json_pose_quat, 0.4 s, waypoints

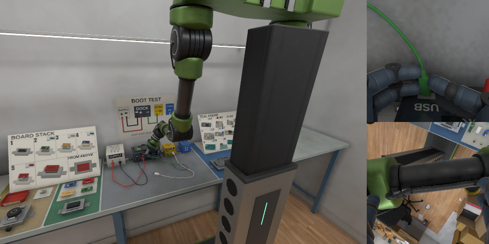R 169 -383 1563, -20 37 -91, 40 -82 -42, 126, tips 0 -75 146, 12 74 147, -12 74 147. L 495 278 870, -1 0 -100, 3 100 0, 6, tips 0 8 128, 12 -16 130, -12 -14 131. Base. Camera -509 480 1525, 87 -36 -35, -37 -93 2
{"right": {"position": [0.169, -0.383, 1.563], "rotation": [0.207, -0.951, -0.220, 0.057], "gripper": 0.126, "thumb": [0.000, -0.075, 0.146], "index": [0.012, 0.074, 0.147], "middle": [-0.012, 0.074, 0.147]}, "left": {"position": [0.495, 0.278, 0.870], "rotation": [0.004, -0.014, -1.000, 0.001], "gripper": 0.006, "thumb": [0.000, 0.008, 0.128], "index": [0.012, -0.016, 0.130], "middle": [-0.012, -0.014, 0.131]}, "base": [0.000, 0.000, 0.000]}

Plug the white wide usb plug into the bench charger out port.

{"right": {"position": [0.170, -0.383, 1.563], "rotation": [0.206, -0.952, -0.220, 0.058]}, "left": {"position": [0.503, 0.278, 0.872], "rotation": [0.003, -0.015, -1.000, 0.001], "gripper": 0.000, "thumb": [0.000, 0.000, 0.123], "index": [0.012, -0.010, 0.128], "middle": [-0.012, -0.007, 0.128]}}
